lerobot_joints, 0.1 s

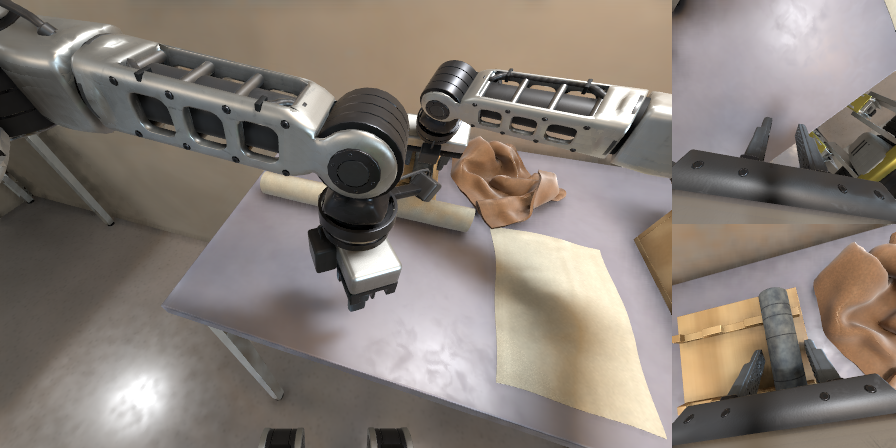R joints 85 32 -92 82 60 -75 72, 606 -188 44, 45 -14 -88, -30 -96 0, 56. L joints 98 12 -96 116 95 -83 31, 293 -19 77, 0 0 -100, -95 -30 0, 34. Torso joints 377. Base. Head 0 49. Camera 118 0 398, 66 0 -75, 0 -100 0
{"right_j1.pos": 84.9, "right_j2.pos": 32.1, "right_j3.pos": -92.2, "right_j4.pos": 81.5, "right_j5.pos": 59.6, "right_j6.pos": -74.5, "right_j7.pos": 71.9, "right_grip.pos": 51, "left_j1.pos": 98.0, "left_j2.pos": 11.6, "left_j3.pos": -95.9, "left_j4.pos": 116.4, "left_j5.pos": 95.2, "left_j6.pos": -82.8, "left_j7.pos": 31.4, "left_grip.pos": 31, "t1.pos": 377.4, "forward.pos": 0.0, "left.pos": 0.0, "turn_left.pos": 0.0, "pan.pos": -0.1, "tilt.pos": 48.7}

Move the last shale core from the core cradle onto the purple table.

{"right_j1.pos": 83.9, "right_j2.pos": 31.7, "right_j3.pos": -92.3, "right_j4.pos": 80.0, "right_j5.pos": 59.0, "right_j6.pos": -73.3, "right_j7.pos": 71.3, "right_grip.pos": 51, "left_j1.pos": 98.0, "left_j2.pos": 11.6, "left_j3.pos": -95.9, "left_j4.pos": 116.4, "left_j5.pos": 95.2, "left_j6.pos": -82.8, "left_j7.pos": 31.4, "left_grip.pos": 31, "t1.pos": 377.4, "forward.pos": -0.1, "left.pos": 0.0, "turn_left.pos": 0.0, "pan.pos": -0.1, "tilt.pos": 48.7}
